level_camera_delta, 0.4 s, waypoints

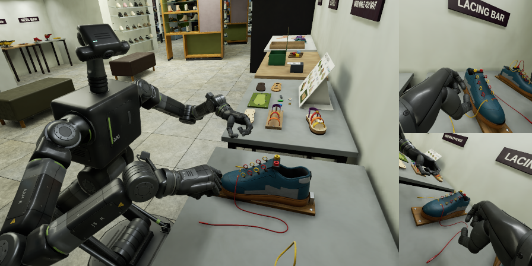R 3 458 506, 37 89 27, 85 -44 28, 6, tips 17 32 106, 18 62 107, 6 43 74, -10 40 66, -22 39 60. L 128 451 782, -4 59 -80, -89 34 30, 4, tips 18 -33 107, 18 -61 108, 6 -43 74, -10 -40 66, -21 -39 60. Base. Camera 607, -3 47 88, 100 6 0

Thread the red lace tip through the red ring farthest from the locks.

R497525503477453513499t500500500i500500500m500500500r500500500l500500500 L502519461488506496499t500500500i500500500m500500500r500500500l500500500 B500500500
